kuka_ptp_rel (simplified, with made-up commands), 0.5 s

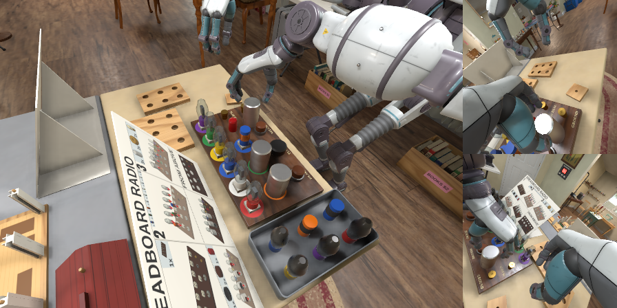R joints 131 45 -75 111 84 -73 27, 724 -58 239, 0 0 -100, 76 65 0, 41, tips 22 27 153, 30 88 154, 6 89 154. L joints 140 53 -97 125 74 -61 46, 665 84 133, -1 0 -100, -84 54 1, 63, tips 22 -17 153, 30 -100 154, 6 -100 154. Torso joints 286. Camera 921 612 562, -21 -59 -78, -95 33 1

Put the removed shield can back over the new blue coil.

R: PTP_REL {A1 0.02, A2 0.07, A3 0.03, A4 0.09, A5 0.01, A6 0.00, A7 0.03}
R: GRIP(41.2)
L: PTP_REL {A1 -2.33, A2 0.22, A3 -0.63, A4 0.51, A5 -3.11, A6 1.00, A7 0.96}
L: GRIP(63.3)
